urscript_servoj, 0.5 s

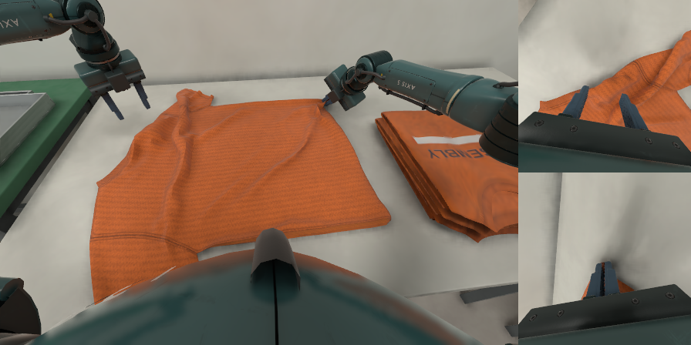R joints 86 24 -98 49 -91 41 -108, 742 -184 820, 60 22 -77, -52 -63 -58, 4. L joints 112 49 -115 81 -81 80 71, 553 343 897, 12 5 -99, 67 -74 4, 56. Torso joints 277. Base. Head 3 50. Camera 106 4 1201, 64 3 -77, 5 -100 0
servoj([1.4998, 0.4154, -1.7063, 0.8492, -1.5872, 0.7164, -1.8772]) # right
rq_move(246) # right
servoj([1.9578, 0.8611, -2.0125, 1.4059, -1.4068, 1.3901, 1.2305]) # left
rq_move(125) # left
set_torso([0.277])
set_base([0.000, 0.000, 0.0000])
set_head([0.0533, 0.8716])

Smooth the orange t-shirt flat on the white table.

servoj([1.4994, 0.4157, -1.7062, 0.8494, -1.5873, 0.7153, -1.8778]) # right
rq_move(253) # right
servoj([1.9345, 0.8147, -2.0124, 1.3486, -1.3629, 1.4204, 1.5602]) # left
rq_move(132) # left
set_base([0.000, 0.000, -0.0006])
set_head([0.0533, 0.8686])
